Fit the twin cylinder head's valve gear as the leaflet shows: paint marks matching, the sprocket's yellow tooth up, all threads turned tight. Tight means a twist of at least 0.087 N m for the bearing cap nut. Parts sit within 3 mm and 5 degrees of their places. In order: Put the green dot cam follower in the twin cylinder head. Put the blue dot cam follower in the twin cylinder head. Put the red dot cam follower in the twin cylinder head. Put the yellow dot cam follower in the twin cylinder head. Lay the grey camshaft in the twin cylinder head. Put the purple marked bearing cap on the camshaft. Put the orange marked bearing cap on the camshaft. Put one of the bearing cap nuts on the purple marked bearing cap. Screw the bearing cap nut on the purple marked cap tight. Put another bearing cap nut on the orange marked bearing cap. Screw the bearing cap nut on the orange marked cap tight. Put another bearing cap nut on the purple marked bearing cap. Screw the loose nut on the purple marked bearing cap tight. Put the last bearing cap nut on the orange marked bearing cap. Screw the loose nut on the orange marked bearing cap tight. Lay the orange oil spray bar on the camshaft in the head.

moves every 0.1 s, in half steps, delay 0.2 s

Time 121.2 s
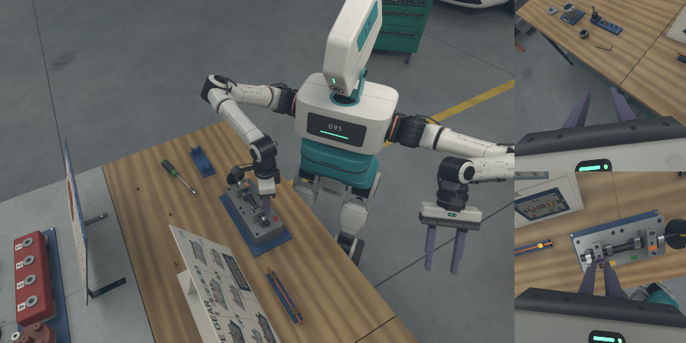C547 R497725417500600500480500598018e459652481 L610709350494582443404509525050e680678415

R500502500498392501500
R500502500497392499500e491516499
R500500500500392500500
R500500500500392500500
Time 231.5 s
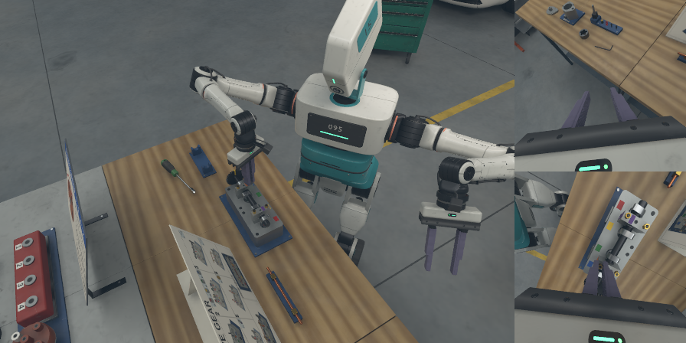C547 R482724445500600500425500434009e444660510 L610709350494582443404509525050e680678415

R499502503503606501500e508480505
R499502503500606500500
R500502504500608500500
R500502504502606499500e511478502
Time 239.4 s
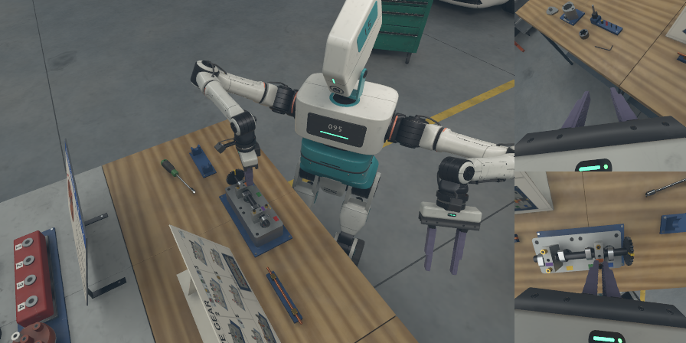C547 R482725445500600500484500599009e446655511 L610709350494582443404510525050e680678415

R501500502502608499500e514478503
R501500502500582500500
R501500502500538500500
hold
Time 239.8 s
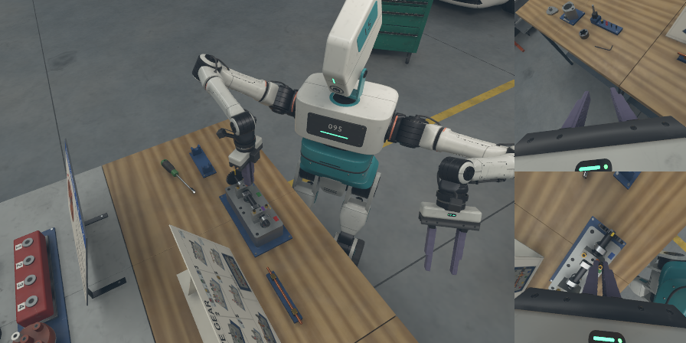C547 R482725445500600500561500580009e449650512 L610709350494582443404510525050e680678415

hold
R500500500502500499510
R500500500502500499509
R500500500500498500500
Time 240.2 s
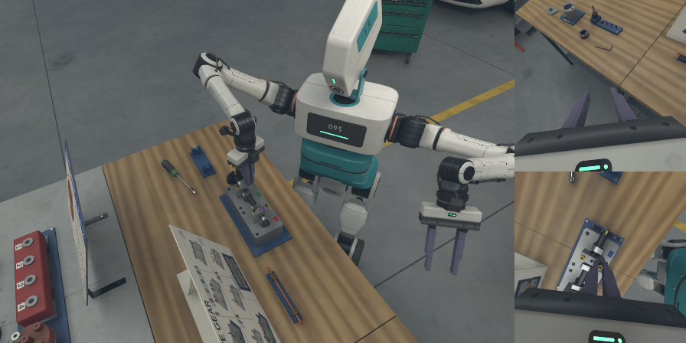C547 R482725445500600500568500573009e449649513 L610709350494582443404509525050e680678415

hold
R500500500500492500500
R500500500500454500500
R500500500500412500500
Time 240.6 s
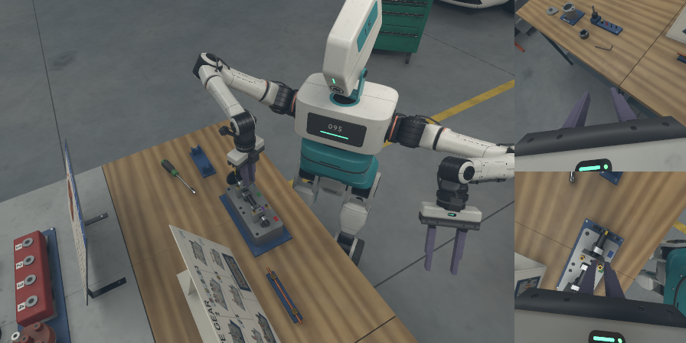C547 R482725445500600500567500574018e449649512 L610709350494582443404510525050e680678415

R500500500500394500500e490518495
R500500500500392500500
R500500500500392500500
R500500500500392500500e491516499
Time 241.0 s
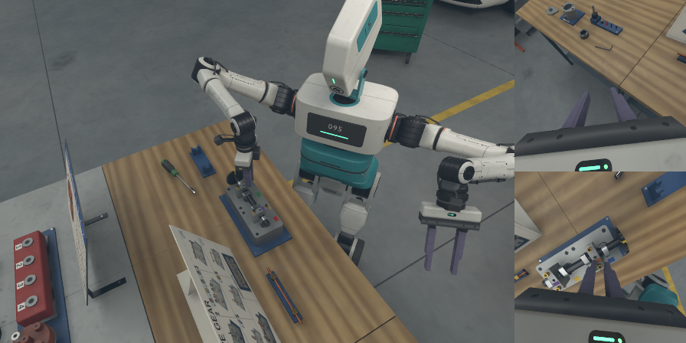C547 R482725445500600500507500600018e448652512 L610709350494582443404510525050e680678415

R500500500499392498500
R500500500499392498500
R498500501498392501500e493514498
R500500500498392501500
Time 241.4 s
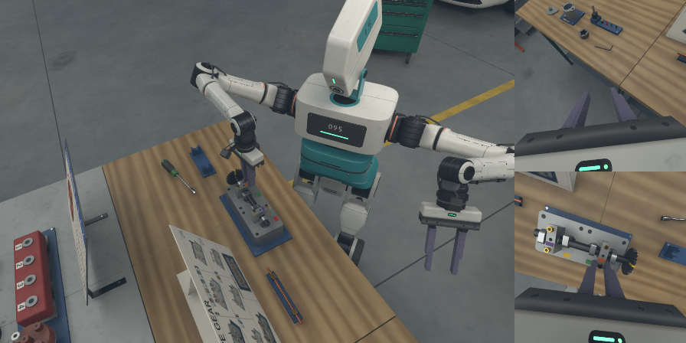C547 R482725445500600500431500572018e446657511 L610709350494582443404509525050e680678415

R502500499500392500500
R500502500500392500500e496514495
R500502500500394500500
R500500500500392500500
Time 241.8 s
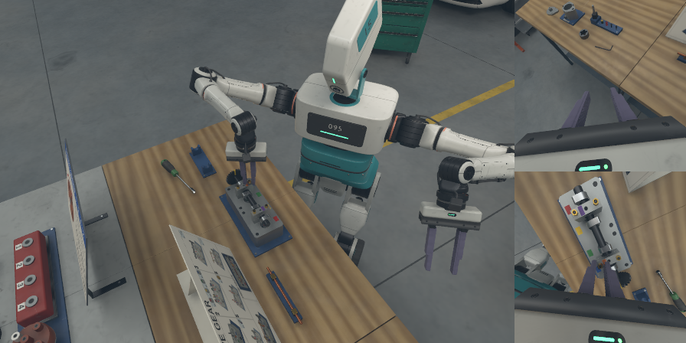C547 R482725445500600500400500497018e444660510 L610709350494582443404510525050e680678415

R500500500500392500500e495512498
R500500500500392500500
R500500500500392500500
R500500500502392499500e495512498
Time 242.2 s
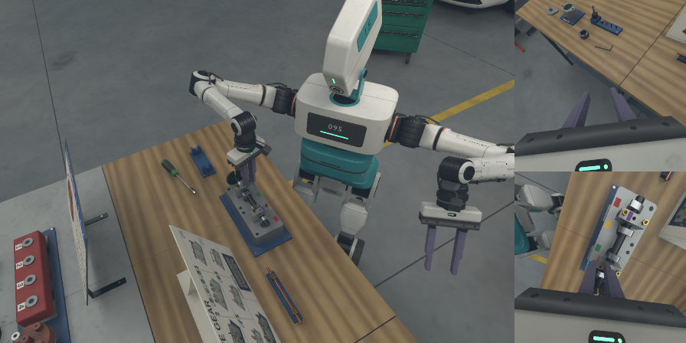C547 R482725445500600500435499424018e443663509 L610709350494582443404509525050e680678415

R500500500502392499500
R500500500500392500500
R500500500500392500500e497508499
R500500500500392500500
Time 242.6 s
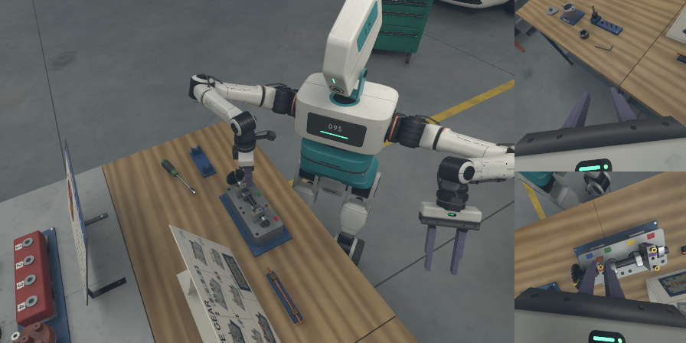C547 R482725445500600500513500401018e442666508 L610709350494582443404509525050e680678415

R500500500500392500500
R500500500500400500500
R500500500500440500500e499502498
R500500500500480500500
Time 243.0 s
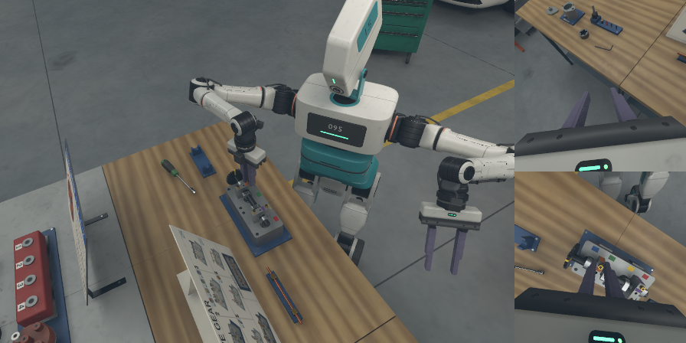C547 R482725445500600500582500443018e441669507 L610709350494582443404509525050e680678415

hold
R500502500500500500482
hold
hold
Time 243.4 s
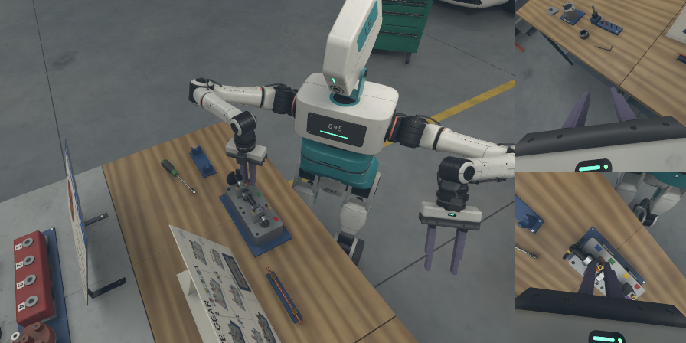C547 R482725445500600500591500458018e441670507 L610709350494582443404510525050e680678415

hold
hold
hold
R498500501500508500500
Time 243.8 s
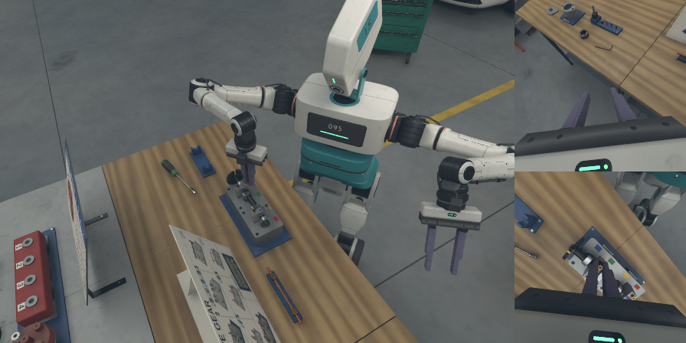C547 R482725445500600500591500458009e441670507 L610709350494582443404509525050e680678415

R498500501500548500500
R498500501500588500500
R498500501500604500500e504486505
R498500501502608499500
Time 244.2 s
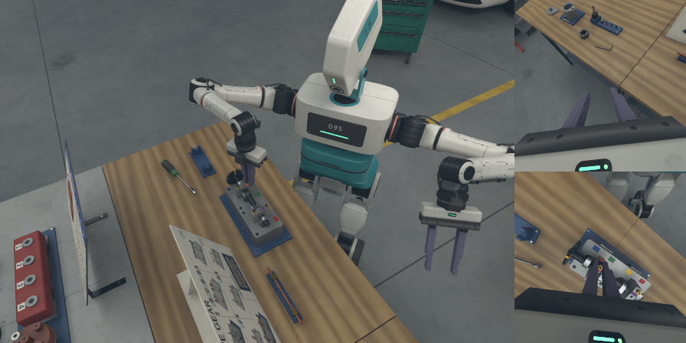C547 R482725445500600500578500437009e441669507 L610709350494582443404509525050e680678415

R498500501502610499500
R498500501501610502500e505484502
R498500501501610502500
R498500501501610502500
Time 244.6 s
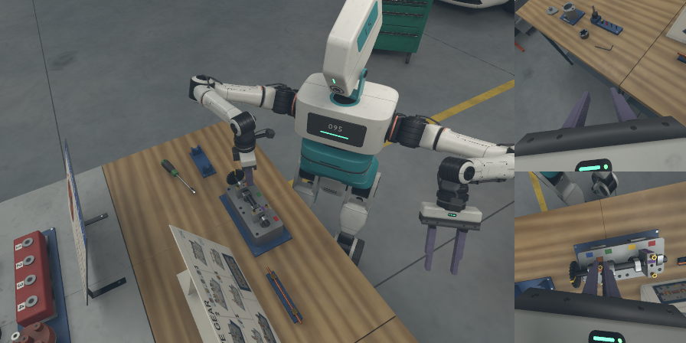C547 R482725445501600500506500400009e442667508 L610709350494582443404509525050e680678415

R499500503500608500500e505484507
R499500503500608500500
R499500503503610501500
R499500503503610501500e505484502
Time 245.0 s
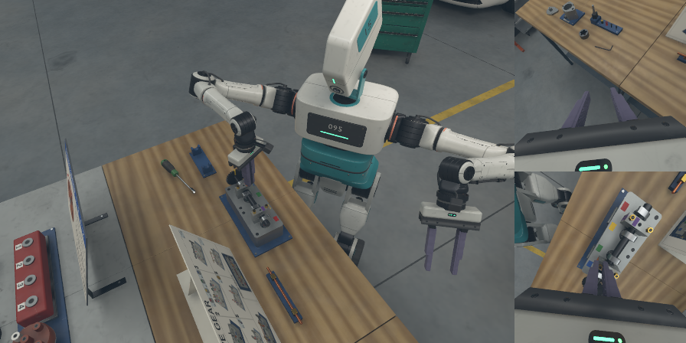C547 R482725445500600499430500429009e443664509 L610709350494582443404509525050e680678415

R499500503500610500500
R499500503500608500500
R499500503502608499500e508480505
R499500503502610499500
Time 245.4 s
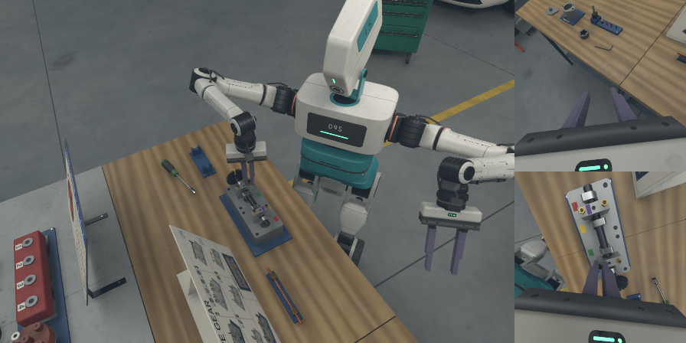C547 R482725445500600499400500505009e444661510 L610709350494582443404509525050e680678415

R499500503503610501500
R501500502503608501500
R501500502503608501500e508478505
R501500502500608500500
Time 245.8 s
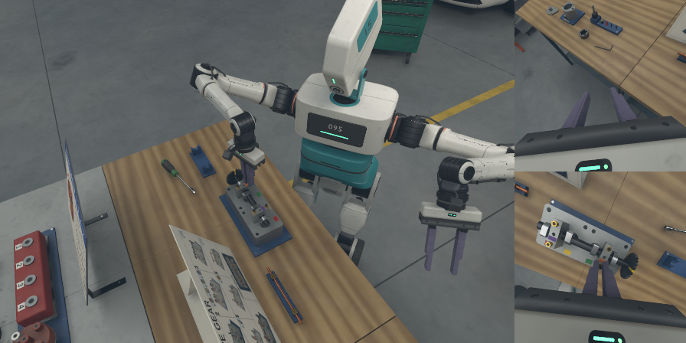C547 R482725445500600500437500578009e445658511 L610709350494582443404509525050e680678415

R501500502500608500500
R501500502502608499500e512478504
R501500502502608499500
R501500502503600501500
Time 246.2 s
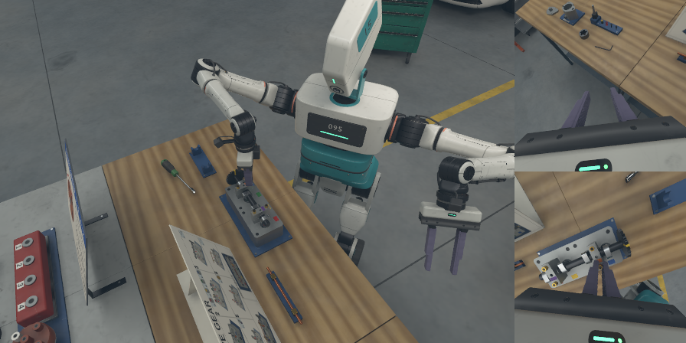C547 R482725445500600500516500599009e447654512 L610709350494582443404510525050e680678415

R501500502501560502500
R500500500500520500500
hold
hold
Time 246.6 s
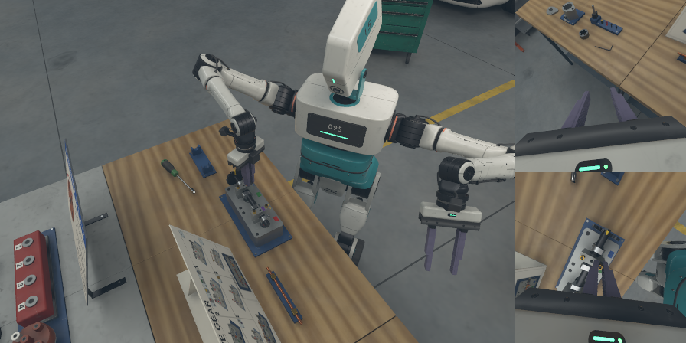C547 R482725445500600500567500574009e449650512 L610709350494582443404510525050e680678415

R500500500500500500510
R500500500500500500509
hold
hold
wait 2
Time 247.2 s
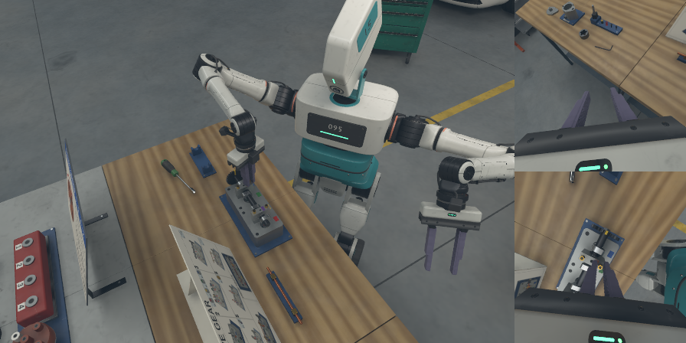C547 R482725445500600500568500573019e449650512 L610709350494582443404510525050e680678415

R500500500500474500500
R500500500500430500500
R500500500500402500500e490516497
R500500500500394500500
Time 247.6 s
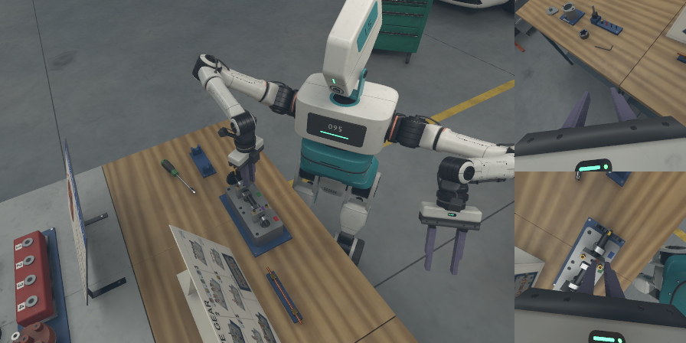C547 R482725445500600500555500583018e449650512 L610709350494582443404509525050e680678415

R500500500500392500500
R500500500500392500500e490516497
R500500500500392500500
R500500500500392500500
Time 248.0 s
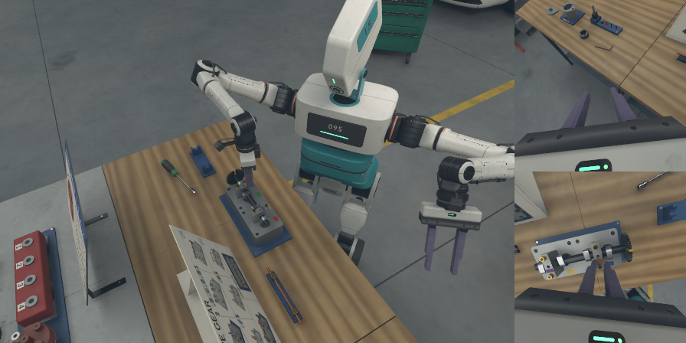C547 R482725445500600500477500597018e446655511 L610709350494582443404509525050e680678415

R500500500499392498500e493516498
R500500500499392498500
R500500500500392500500
R500500500500392500500e495514498
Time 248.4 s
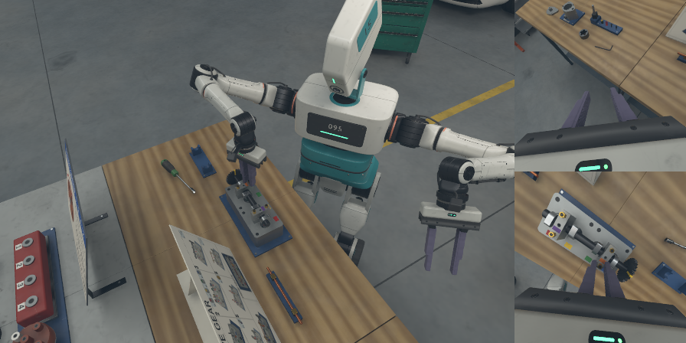C547 R482725445500600500412500548018e445658510 L610709350494582443404510525050e680678415

R500500500500392500500
R500500500500392500500
R500500500499392498500e495512498
R500502500499392498500
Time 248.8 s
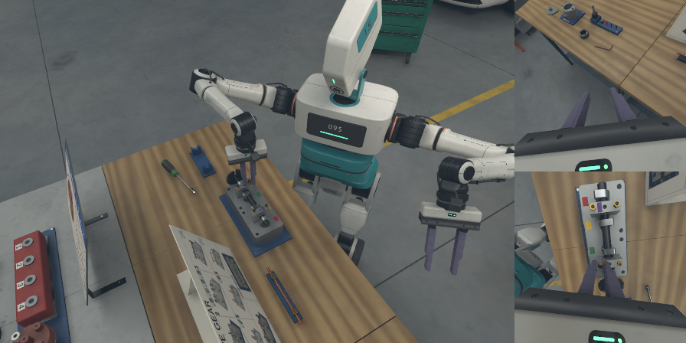C547 R482725445500600500406500467018e444662509 L610709350494582443404509525050e680678415

R500500500500392500500
R500500500500392500500e497510497
R500500500500392500500
R500500500500392500500
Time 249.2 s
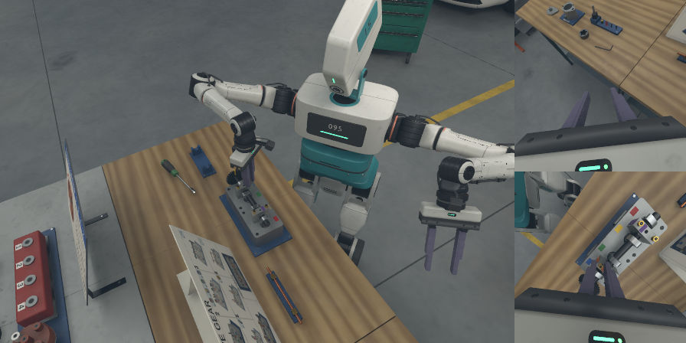C547 R482725445500600500462500408018e442665508 L610709350494582443404510525050e680678415

R500502500500392500500e497510497
R500500500500392500500
R501500502500392500500
R500500500500392500500
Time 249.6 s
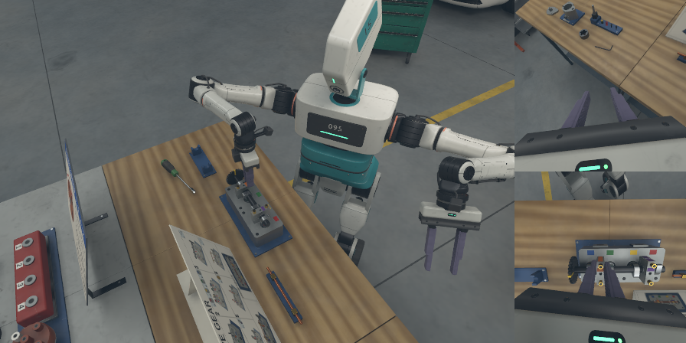C547 R482725445500600500543500410018e442667508 L610709350494582443404510525050e680678415

R500500500500418500500e499504498
R500500500500462500500
hold
hold
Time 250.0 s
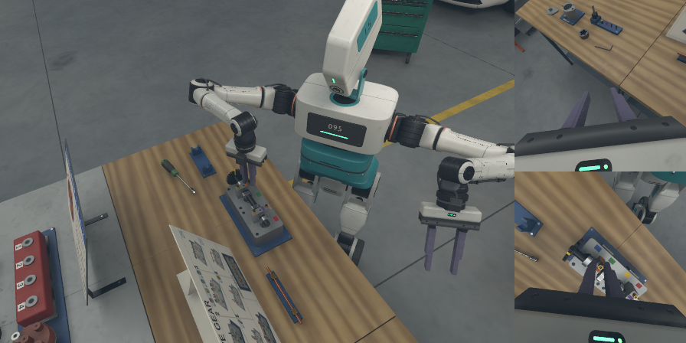C547 R482725445500600500590500457018e441670507 L610709350494582443404510525050e680678415

R500500500500500500482
hold
hold
hold
hold
